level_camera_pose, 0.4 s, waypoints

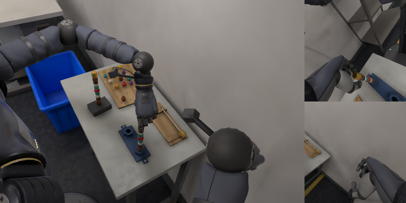R 216 510 266, 0 100 0, 78 0 62, 21, tips 16 22 106, 17 73 107, 6 44 74, -10 40 66, -22 39 59. L -1 674 510, 1 100 4, -14 -4 99, 18, tips 16 -24 125, 15 -70 126, 7 -44 70, -10 -41 61, -21 -39 56. Base. Camera 895, 5 74 67, 100 -6 0
R554628317500600500578500562021t500500500i500500500m500500500r500500500l500500500 L500669378501600504486496599018t500500500i500500500m500500500r500500500l500500500 B500500500

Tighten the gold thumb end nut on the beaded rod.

Rt500501500i501500500m500500499r500500499l501499500 L500668378501600502427499569018t500501500m500500504r500501505l500500503
